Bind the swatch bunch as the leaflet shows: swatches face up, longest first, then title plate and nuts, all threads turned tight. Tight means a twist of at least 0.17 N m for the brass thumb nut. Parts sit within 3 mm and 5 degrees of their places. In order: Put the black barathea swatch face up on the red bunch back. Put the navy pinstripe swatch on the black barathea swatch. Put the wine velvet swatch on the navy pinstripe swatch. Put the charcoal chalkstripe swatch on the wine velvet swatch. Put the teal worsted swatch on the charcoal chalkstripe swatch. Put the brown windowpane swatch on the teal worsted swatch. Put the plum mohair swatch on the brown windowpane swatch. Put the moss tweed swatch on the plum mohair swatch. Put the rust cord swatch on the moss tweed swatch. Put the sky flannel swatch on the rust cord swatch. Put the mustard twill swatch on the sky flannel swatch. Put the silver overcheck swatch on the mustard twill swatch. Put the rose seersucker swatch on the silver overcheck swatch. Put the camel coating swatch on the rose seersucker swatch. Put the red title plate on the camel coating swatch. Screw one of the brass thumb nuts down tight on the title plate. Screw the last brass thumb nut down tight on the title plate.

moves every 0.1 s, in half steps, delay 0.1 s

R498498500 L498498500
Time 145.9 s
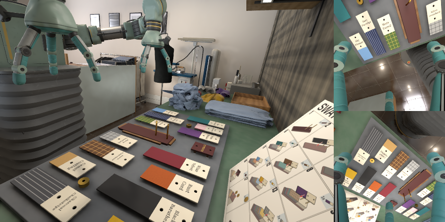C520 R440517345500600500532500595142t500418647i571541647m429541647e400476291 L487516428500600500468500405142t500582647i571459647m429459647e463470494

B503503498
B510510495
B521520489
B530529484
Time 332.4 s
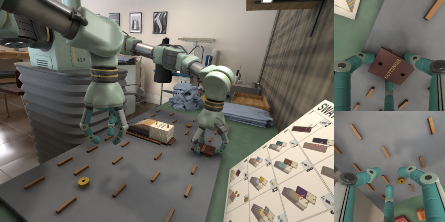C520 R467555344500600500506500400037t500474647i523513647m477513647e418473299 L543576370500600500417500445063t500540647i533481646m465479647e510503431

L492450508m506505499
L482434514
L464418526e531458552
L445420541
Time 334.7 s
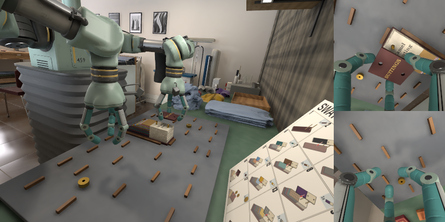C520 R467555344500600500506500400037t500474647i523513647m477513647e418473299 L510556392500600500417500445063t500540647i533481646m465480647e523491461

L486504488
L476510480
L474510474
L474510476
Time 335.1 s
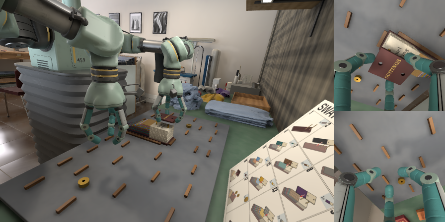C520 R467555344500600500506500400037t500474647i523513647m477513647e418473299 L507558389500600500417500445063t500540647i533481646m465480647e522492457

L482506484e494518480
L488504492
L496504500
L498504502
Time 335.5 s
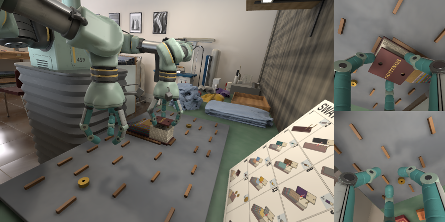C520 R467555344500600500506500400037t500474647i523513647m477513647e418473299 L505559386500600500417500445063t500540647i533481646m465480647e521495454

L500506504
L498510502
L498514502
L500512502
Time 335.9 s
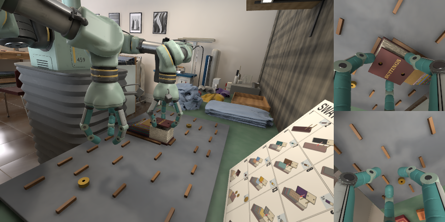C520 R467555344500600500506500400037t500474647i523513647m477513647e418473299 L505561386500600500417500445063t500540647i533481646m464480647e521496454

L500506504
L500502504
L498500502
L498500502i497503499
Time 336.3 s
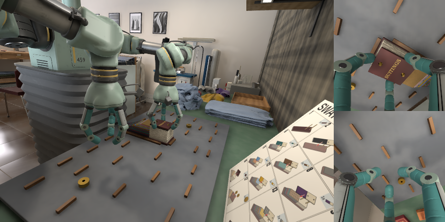C520 R467555344500600500506500400037t500474647i523513647m477513647e418473299 L505562386500600500417500445063t500540647i533481646m464480647e521497454

L498500500
L498500502
L498500504
L498500504
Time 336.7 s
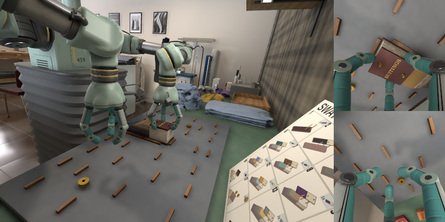C520 R467555344500600500506500400037t500474647i523513647m477513647e418473299 L505563386500600500417500445063t500540647i533481646m464480647e521497454

L500502504
L500500502
hold
hold
R492498490 Lt500498500i499501500m503503500
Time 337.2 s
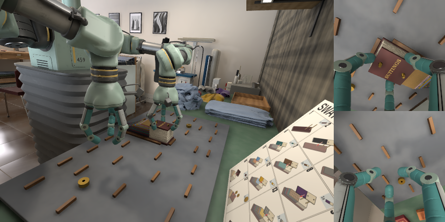C520 R467555344500600500506500400037t500474647i523513647m477513647e418473299 L505563386500600500417500445063t500540647i533482646m465480647e521497454

R484498472 L498496502t500501500i499500500m501500500
R469498444 L498494502t500501500i501499500m499499500
R459500425 L498492502t500502500i503499500m497499500
R455514423 L498480502t500503500i504498500m496498500
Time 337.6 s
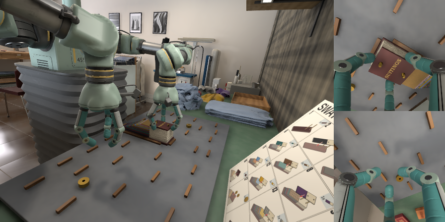C520 R464556337500600500506500400037t500474647i523513647m477513647e409473296 L505563386500600500417500445066t500542647i534481646m464479647e521497454

R461532432 L498468504t500508500i508495500m493496500
R475556458 L494460510496506502500t500511500i511493500m491494500
R490570482 L488462518490512506500
R496564498e518528500 L480474530482520508500i506496500
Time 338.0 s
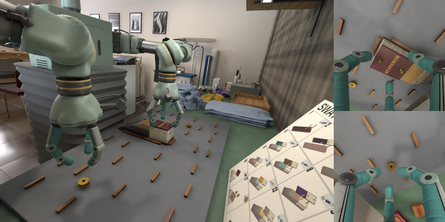C520 R458563326500600501506501400037t500474647i523513647m477513647e401479293 L504558387500600499416499446085t500551647i543476647m456475647e522494457

R500544504e520520502 L474488540476526510500
R498522504 L469500548474530510500
R498506504500500500500 L465502550470532508500
L463506552468534508500
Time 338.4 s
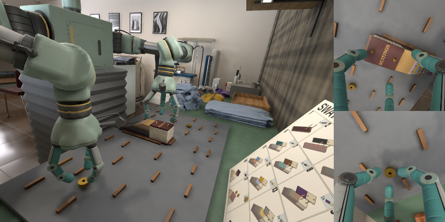C520 R458571326500600500506500400037t500474647i523513647m477513647e403482293 L499556393493599485409487462091t500554647i546473647m453473647e524498471

L463506552468534506500
L465506552468532506500
L465504552466532504500
L465504552464532502500
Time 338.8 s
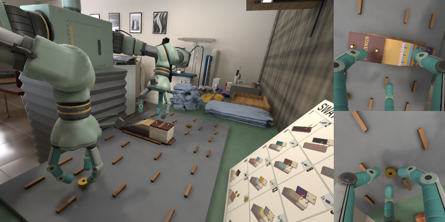C520 R458571326500600500506500400037t500474647i523513647m477513647e403482293 L493557402484593468403479485092t500554647i546473647m453473647e523506490

L465504552464532502500
L463506550464530500500
L463506550464530498500
L463506550462528496500
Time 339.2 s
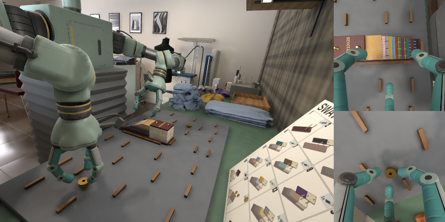C520 R458571326500600500506500400037t500474647i523513647m477513647e403482293 L486558410476584452403478509092t500554647i546473647m453473647e517512509

L465506550462526496500
L469506546466524496500
L472504538470520496500
L478502528478514496500
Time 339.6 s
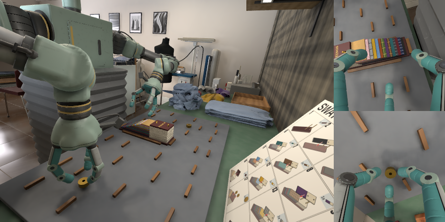C520 R458571326500600500506500400037t500474647i523513647m477513647e403482293 L480559418469572438406485529092t500554647i546473647m453473647e508515525

L484502518484510496500
hold
hold
L498498502
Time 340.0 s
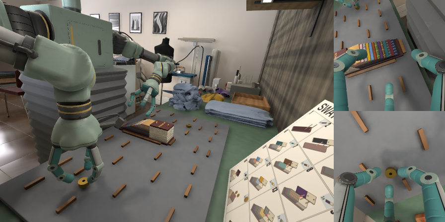C520 R458571326500600500506500400037t500474647i523513647m477513647e403482293 L477559421467567434407490536092t500554647i546473647m453473647e505515530

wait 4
R498498500
hold
hold
R498498500 Lt500496501i499501501m501501501
Lt500479505i492503505m508505504
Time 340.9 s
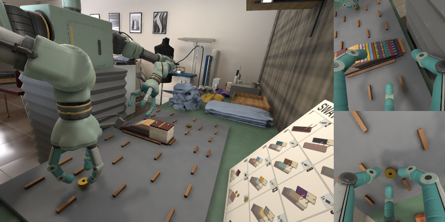C520 R458571326500600500506500400037t500474647i523513647m477513647e403482293 L477559421467567434407490536091t500553647i546473647m453473647e505515530

Lt500455504i479509509m519512508
Lt500437494i471512508m526516508
Lt500434480i472512504m525515504
hold
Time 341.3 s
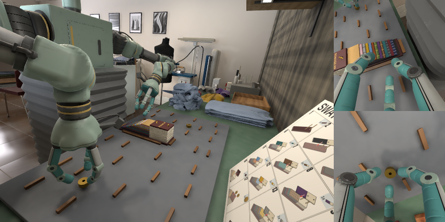C520 R458571326500600500506500400037t500474647i523513647m477513647e403482293 L477560421467567434407490536029t500491646i523482657m474486657e505515530

Li490505499
Lt500494495i495503498
Lt500503502i493506492m510505491
Lt500520512i497505476m505502476
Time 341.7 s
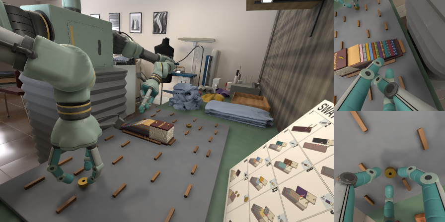C520 R458571326500600500506500400037t500474647i523513647m477513647e403482293 L477559421467567434407490536025t500470633i511489654m486493654e505515530

Lt500529515i504502460m502501460
Lt500522510i509498464m492495462
Lt500520508i506496476m493494475
Lt500512505i502497487
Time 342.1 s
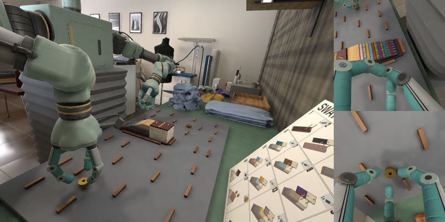C520 R458571326500600500506500400037t500474647i523513647m477513647e403482293 L477559421467567434407490536009t500494645i514492614m486493612e505515530

Lt500506501i502498495m498498496
Lm499499498
R498502500
R498512498
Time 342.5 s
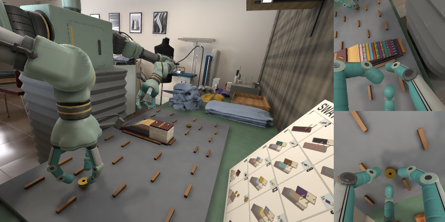C520 R458571326500600500506500400037t500474647i523513647m477513647e403482293 L477559421467567434407490536009t500500646i516490609m484491608e505515530

R498518498
R500520498
R500516500
hold
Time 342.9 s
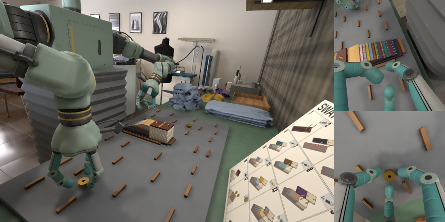C520 R458575325500600500506500400037t500474647i523513647m477513647e404484293 L477560421467567434407490536009t500500646i516490609m484491608e505515530

hold
hold
R498498500t500505500i496498500m504498500 L492500490
R498500500t500506500i496497500 L486504476
Rt500506500i496497500m505497500 L475510458
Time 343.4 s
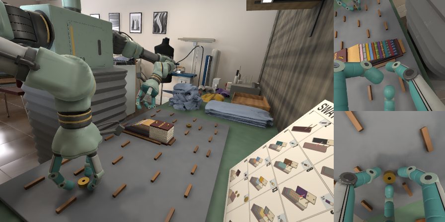C520 R458575325500600500506500400033t500476647i521513647m478512647e404484293 L477560420467567434407490536009t500500646i516490609m484491608e506516528

R498502500t500506500i495497500m505497500 L469514446
Rt500506500i495497500m505497500 L467516440
R498496502t500506500i495497500m505497500 L467516442
R498482502t500502499i498499499m502499499 L475526456
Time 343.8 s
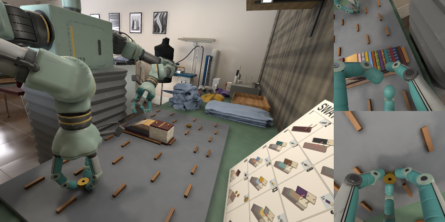C520 R458576325500600500506500400022t500482647i517510647m483510647e404484293 L472563411467567434407490536009t500500646i516490609m484491608e510524516

R498464502t500505497i494497497m506497497 L482536472
R500438502500496500500t500507496i490494495m509495495 L490536488
R500420502500490500500i491494495 L496530498
R500416502500468500500 L498522502
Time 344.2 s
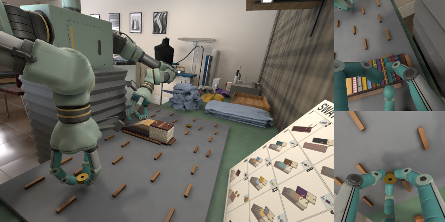C520 R458569325500600500507500400020t500483647i516510647m484509647e402480293 L469569405467567434407490536009t500500646i516490609m484491608e509530512

R502426506500446500500 L500516502
R514444518500436500500 L498510502
R530462534498438500500 L500512502t500500501
R545480545498450502500 L500516502
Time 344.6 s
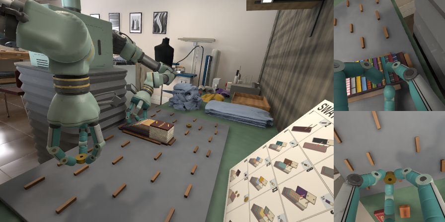C520 R459557327500600500538500407020t500483647i516509646m484509647e403472294 L469571405467567433407490536010t500499646i516490609m484491608e508531512

R551492551500460502500 L502518502
R555498553500466500500 Lt500502502
R555498553500468500500e578488531
R553498553500470500500 Lt500503503
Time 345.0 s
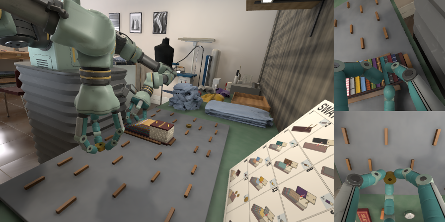C520 R468555336500600500561500420020t500483647i516509646m484509647e417470299 L469571405467566433407491537010t500498645i516490609m484491608e508531512

R553498553500470500500
R553498553502470498500 Lt500504503
R553500553502470498500
R553500551502470500500
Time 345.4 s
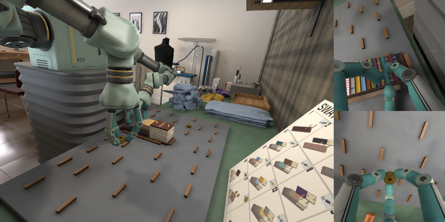C520 R478555346500600500575500433020t500483647i516509646m484509647e430469305 L469571405467566433407491537010t500498646i516490609m484491608e508531512

R553498551500468500500 Lt500504503
R553498551500468500500 Lt500505503
R553498553500470498500
R551500553500470498500
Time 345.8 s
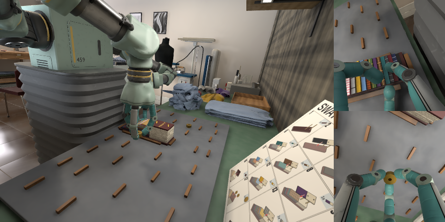C520 R488555355499600500586501449020t500483647i516509646m484509647e441469313 L469571405467566432407491537010t500499646i516490609m484491608e508531512

R553498551500470498500 Lt500505503
R553498551500468500500
R553498551500470500500 Lt500505503
R551500551500468500500
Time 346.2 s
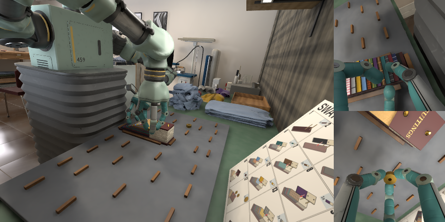C520 R497555365500600500594500467020t500483647i516509646m484509647e451470323 L469571405467566432407491537010t500499646i516490609m484491608e508531512

R551498551500470498500
R551498551500470498500 Lt500506503
R549498549500470498500
R541498541500476500500
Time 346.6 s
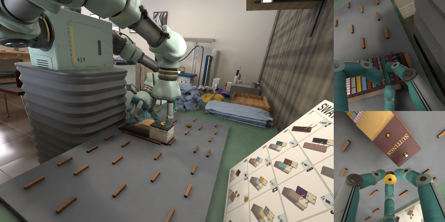C520 R507556375500600499599500486020t500483647i516509646m484509647e459471333 L469571405467566432407491536009t500500646i516490609m484491608e508531512

R528498530502482500500
R514498516
hold
R500498500i492494496m509496495
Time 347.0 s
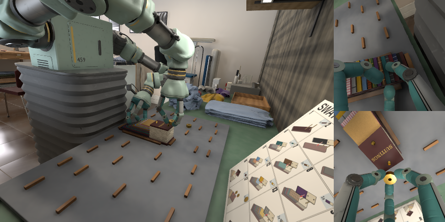C520 R512556380500600500600500496020t500483647i516509646m484509647e462472337 L469571405467566432407491536009t500500646i516490609m484491608e508531512

hold
hold
hold
hold
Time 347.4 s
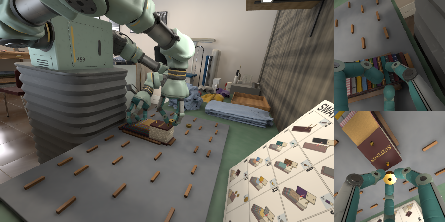C520 R512556380500600500600500496020t500483647i516509647m484509646e462472337 L469571405467566432407491536009t500500646i516490609m484491608e508531512

R498498496
hold
R498500496
hold
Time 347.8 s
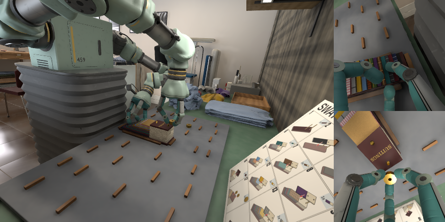C520 R512556380500600500600500496020t500483647i516509647m484509646e462472337 L469571405467566432407491536009t500500646i516490609m484491608e508531512

hold
R498498498
Lt500506504
R494498504i492495496m508496497
R490498512
R484500520
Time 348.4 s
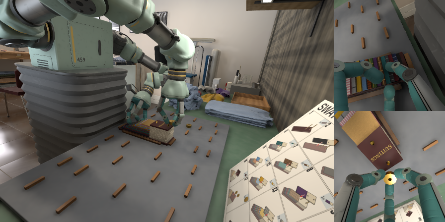C520 R512556380500600500600500496020t500483647i516509647m484509646e462472337 L469571405467566432407491536009t500500647i516490609m484491608e508531512

R482502524
R484504520
R490504510
R496506502
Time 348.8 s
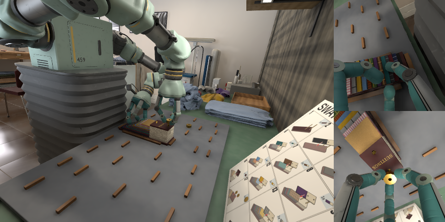C520 R509557384500600500600500496020t500483647i516509647m484509646e463472338 L469571405467566432407491536009t500500647i516490609m484491608e508531512

R498508500
R498510498
R498510498
R498508498500526500500
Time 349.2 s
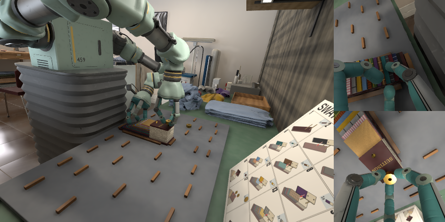C520 R509558384500600500600500496020t500483647i516509647m484509646e463473338 L469571405467566432407491536009t500500647i516490609m484491608e508531512

R500502500500574500500
R500502502500616500500
R500502502500636500500
R500502500500642500500
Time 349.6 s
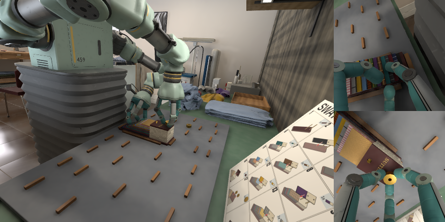C520 R509559384500600500587500451020t500483647i516508646m484510646e463475338 L469571405467566432407491536010t500499647i516490609m484491608e508531512

R502502500500642500500i491497496
R502502500500644500500
R502502500500644500500
R502500498500644500500 Lt500507503
